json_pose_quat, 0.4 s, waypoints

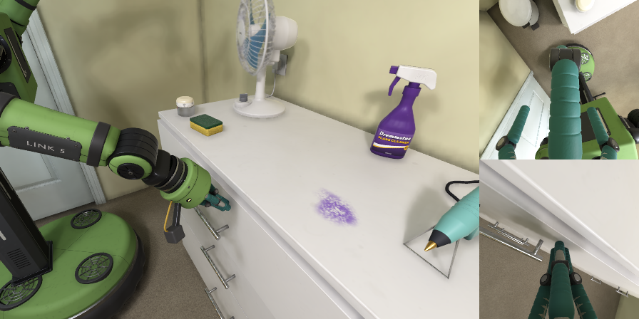R 435 -629 160, 66 -5 -75, 70 -32 64, 2. L 450 -30 562, 0 0 -100, 0 -100 0, 102. Camera 240 -963 515, 49 70 -52, 83 -56 3
{"right": {"position": [0.435, -0.629, 0.160], "rotation": [0.226, 0.767, 0.535, 0.273], "gripper": 0.002}, "left": {"position": [0.450, -0.030, 0.562], "rotation": [0.001, 1.000, 0.001, 0.002], "gripper": 0.102}}

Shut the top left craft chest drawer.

{"right": {"position": [0.453, -0.628, 0.161], "rotation": [0.228, 0.765, 0.535, 0.276], "gripper": 0.000}, "left": {"position": [0.452, -0.030, 0.561], "rotation": [0.001, 1.000, 0.001, 0.000]}}
